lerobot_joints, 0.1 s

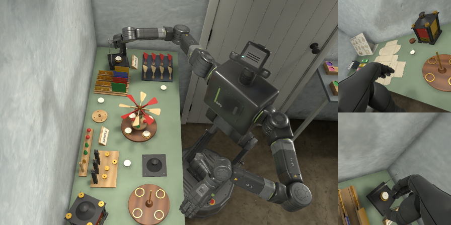R joints 117 119 -106 97 40 -91 75, 148 -759 224, -1 -2 -100, -18 -98 2, 32, tips 15 23 124, 24 70 125, 6 71 126, -10 40 66, -22 39 59. L joints 86 53 -78 116 59 -81 62, 483 203 287, 0 0 -100, -100 0 0, 96, tips 15 12 123, 21 -106 124, 4 -106 125, -13 -107 122, -28 -104 102. Torso joints 362. Base. Camera 933 370 1521, -45 -37 -81, -74 67 10
{"right_j1.pos": 117.4, "right_j2.pos": 119.5, "right_j3.pos": -105.9, "right_j4.pos": 96.6, "right_j5.pos": 40.4, "right_j6.pos": -90.6, "right_j7.pos": 74.7, "right_grip.pos": 33, "right_thumb_x.pos": 15.2, "right_thumb_y.pos": 23.4, "right_thumb_z.pos": 124.5, "right_index_x.pos": 24.0, "right_index_y.pos": 69.8, "right_index_z.pos": 125.3, "right_middle_x.pos": 6.3, "right_middle_y.pos": 70.8, "right_middle_z.pos": 125.8, "right_ring_x.pos": -10.0, "right_ring_y.pos": 40.2, "right_ring_z.pos": 65.6, "right_little_x.pos": -21.7, "right_little_y.pos": 39.0, "right_little_z.pos": 59.1, "left_j1.pos": 86.3, "left_j2.pos": 53.3, "left_j3.pos": -77.8, "left_j4.pos": 115.6, "left_j5.pos": 59.3, "left_j6.pos": -81.3, "left_j7.pos": 62.0, "left_grip.pos": 100, "left_thumb_x.pos": 15.1, "left_thumb_y.pos": 12.0, "left_thumb_z.pos": 123.1, "left_index_x.pos": 21.1, "left_index_y.pos": -105.7, "left_index_z.pos": 124.2, "left_middle_x.pos": 4.0, "left_middle_y.pos": -106.2, "left_middle_z.pos": 125.3, "left_ring_x.pos": -12.5, "left_ring_y.pos": -106.9, "left_ring_z.pos": 121.5, "left_little_x.pos": -28.1, "left_little_y.pos": -104.4, "left_little_z.pos": 102.2, "t1.pos": 362.4, "forward.pos": 0.0, "left.pos": 0.0, "turn_left.pos": 0.0}

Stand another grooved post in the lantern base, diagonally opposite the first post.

{"right_j1.pos": 118.9, "right_j2.pos": 116.6, "right_j3.pos": -109.5, "right_j4.pos": 102.4, "right_j5.pos": 41.7, "right_j6.pos": -92.8, "right_j7.pos": 78.3, "right_grip.pos": 33, "right_thumb_x.pos": 15.4, "right_thumb_y.pos": 23.2, "right_thumb_z.pos": 124.5, "right_index_x.pos": 24.0, "right_index_y.pos": 69.9, "right_index_z.pos": 125.2, "right_middle_x.pos": 6.2, "right_middle_y.pos": 70.8, "right_middle_z.pos": 125.7, "right_ring_x.pos": -10.2, "right_ring_y.pos": 40.4, "right_ring_z.pos": 64.9, "right_little_x.pos": -21.4, "right_little_y.pos": 39.0, "right_little_z.pos": 59.2, "left_j1.pos": 86.3, "left_j2.pos": 53.3, "left_j3.pos": -77.8, "left_j4.pos": 115.6, "left_j5.pos": 59.2, "left_j6.pos": -81.3, "left_j7.pos": 62.0, "left_grip.pos": 100, "left_thumb_x.pos": 15.1, "left_thumb_y.pos": 12.0, "left_thumb_z.pos": 123.1, "left_index_x.pos": 21.1, "left_index_y.pos": -105.7, "left_index_z.pos": 124.2, "left_middle_x.pos": 4.0, "left_middle_y.pos": -106.2, "left_middle_z.pos": 125.3, "left_ring_x.pos": -12.5, "left_ring_y.pos": -106.9, "left_ring_z.pos": 121.5, "left_little_x.pos": -28.1, "left_little_y.pos": -104.4, "left_little_z.pos": 102.2, "t1.pos": 362.6, "forward.pos": 0.1, "left.pos": 0.1, "turn_left.pos": 0.0}
